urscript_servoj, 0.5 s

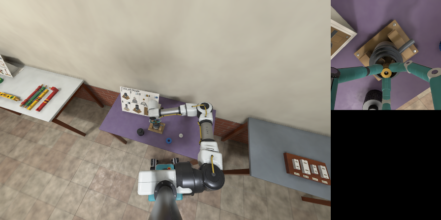R joints 81 15 -102 103 78 -78 -92, 494 74 160, 0 0 -100, -100 -4 0, 12, tips 0 -12 199, 11 5 200, -10 7 199. Torso joints 488. Base. Camera 43 -6 1215, 48 -1 -88, -3 -100 0
servoj([1.4169, 0.2619, -1.7852, 1.8009, 1.3602, -1.3603, -1.6086])
rq_move(238)
set_thumb([0.000, -0.012, 0.199])
set_index([0.011, 0.005, 0.200])
set_middle([-0.010, 0.007, 0.199])
set_torso([0.488])
set_base([0.000, 0.000, 0.0000])

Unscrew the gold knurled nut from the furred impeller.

servoj([1.4843, 0.2467, -1.8585, 1.8010, 1.4122, -1.2926, -2.8819])
rq_move(255)
set_thumb([0.000, 0.003, 0.193])
set_index([-0.012, -0.007, 0.190])
set_middle([0.012, -0.003, 0.190])
